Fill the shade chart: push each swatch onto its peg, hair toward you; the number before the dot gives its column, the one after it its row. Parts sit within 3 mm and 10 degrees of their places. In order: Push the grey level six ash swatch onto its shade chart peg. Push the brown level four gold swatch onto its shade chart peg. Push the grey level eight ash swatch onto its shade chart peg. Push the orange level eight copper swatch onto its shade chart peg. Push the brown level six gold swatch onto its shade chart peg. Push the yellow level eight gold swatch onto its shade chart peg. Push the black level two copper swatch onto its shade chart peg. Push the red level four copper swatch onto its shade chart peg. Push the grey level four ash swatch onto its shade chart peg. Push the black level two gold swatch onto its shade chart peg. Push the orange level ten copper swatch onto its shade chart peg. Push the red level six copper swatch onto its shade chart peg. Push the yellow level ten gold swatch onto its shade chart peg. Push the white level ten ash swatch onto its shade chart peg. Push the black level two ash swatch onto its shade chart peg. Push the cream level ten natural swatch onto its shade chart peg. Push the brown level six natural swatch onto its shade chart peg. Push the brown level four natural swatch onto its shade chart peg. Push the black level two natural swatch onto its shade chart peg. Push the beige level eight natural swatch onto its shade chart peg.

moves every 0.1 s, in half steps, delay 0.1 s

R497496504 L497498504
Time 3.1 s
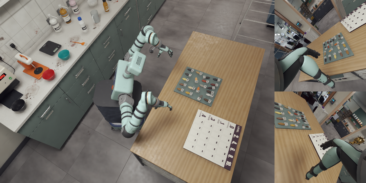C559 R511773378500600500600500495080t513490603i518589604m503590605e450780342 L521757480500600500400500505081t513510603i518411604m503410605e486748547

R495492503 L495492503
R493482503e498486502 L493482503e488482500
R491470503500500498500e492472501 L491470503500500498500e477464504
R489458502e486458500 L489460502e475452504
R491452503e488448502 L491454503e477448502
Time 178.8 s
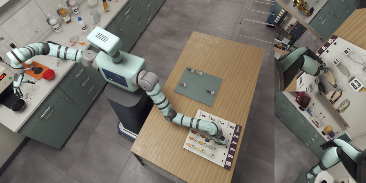C559 R312697383500600500453500412080t513490603i518589604m503590605e315696464 L605817321494600502412494547006t513475605i513450606m506462553e527786369

L520510392
L517516412
L511516445
L506514477
L501508494
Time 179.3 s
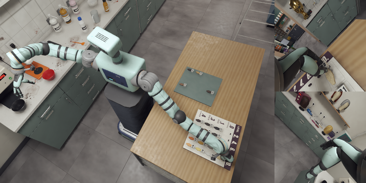C559 R312697383500600500453500412080t513490603i518589604m503590605e315696464 L609821300494600502412494547006t513475605i513450606m506462553e537769361

hold
hold
hold
hold
hold
L499496504
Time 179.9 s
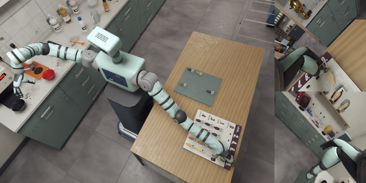C559 R312697383500600500453500412080t513490603i518589604m503590605e315696464 L609821300494600501412494547006t513475605i513450606m506462553e537769361

L499494506
hold
Li502512496
L499496504
hold
L499500504
L501506504500496500500
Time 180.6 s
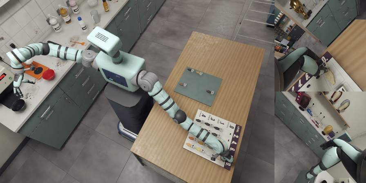C559 R312697383500600500453500412080t513490603i518589604m503590605e315696464 L609821301494600501412494547006t513475605i513450606m506462553e537770361

L502510502
L502512502498498500500
L502512502
L500512502
L499508504
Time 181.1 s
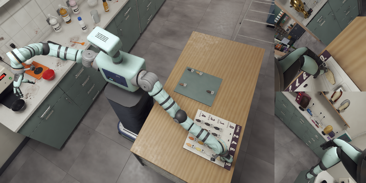C559 R312697383500600500453500412080t513490603i518589604m503590605e315696464 L609825301494600500411495545006t513475605i513449606m506462553e538769361

hold
hold
hold
hold
L500500502e507500507
Le517498517
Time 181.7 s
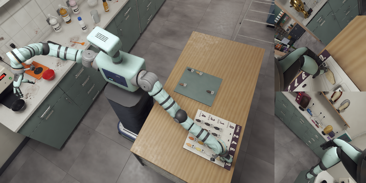C559 R312697383500600500453500412080t513490603i518589604m503590605e315696464 L609826301494600500411495545006t513475605i513449606m506462553e539768362

Le523498522
Le523494522
Le523490518
Le524488516
Le524486516
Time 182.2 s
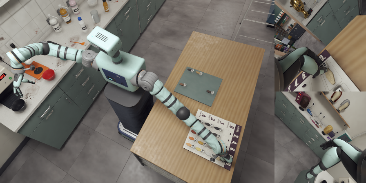C559 R312697383500600500453500412080t513490603i518589604m503590605e315696464 L609826301494600500411495545006t513475605i513449606m506462553e545766367

Le522484512
Le521480508
Le517478505
Le516478503
Le514478500
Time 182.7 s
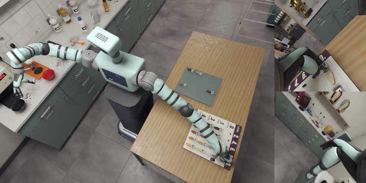C559 R312697383500600500453500412080t513490603i518589604m503590605e315696463 L609826301494600500411495545006t513475605i513449606m506462553e550760369

L500502502e511474496
Le507474493
Le505478493
Le503480492
Le502480490
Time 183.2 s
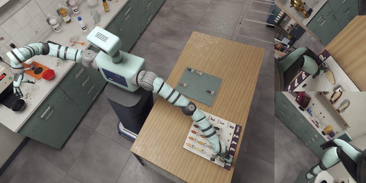C559 R312697383500600500453500412080t513490603i518589604m503590605e315696464 L609826301494600500411495545006t513474605i513449606m506462553e552754368

Lt501490497i502510497e500482488
L500500502t500496499i500503499
L500498502t500501500i500499500
L500496502t500501500i500499500
L498494502t500502500i500498500
